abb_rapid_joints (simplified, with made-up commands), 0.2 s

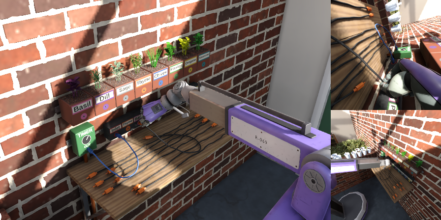R joints 17 80 199 51 -62 -131, 809 -94 92, 60 -6 -80, 11 99 1, 0, tips 19 44 122, 16 60 122, 6 33 71, -8 29 64, -17 31 57. Torso joints 712. Base. Camera -41 696 878, 58 -62 -53, -73 -68 0
MoveAbsJ [17.0,80.4,199.0,50.6,-62.5,-130.8], v10, fine, tool0;
g_MoveTo 0.0;
Set_thumb [18.5,44.2,121.8];
Set_index [16.1,60.3,121.9];
Set_middle [6.5,33.3,71.0];
Set_ring [-7.6,28.5,64.2];
Set_little [-17.3,30.8,56.9];
Set_torso [711.7];
Set_base [0.0,0.0,0.0];

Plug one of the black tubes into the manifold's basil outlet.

MoveAbsJ [16.8,80.1,190.8,50.8,-61.2,-130.9], v200, fine, tool0;
Set_thumb [18.1,65.8,111.3];
Set_index [20.3,37.5,113.7];
Set_middle [6.5,33.0,69.7];
Set_ring [-8.0,28.9,63.9];
Set_little [-16.8,30.9,57.3];
Set_base [0.4,-0.1,0.0];
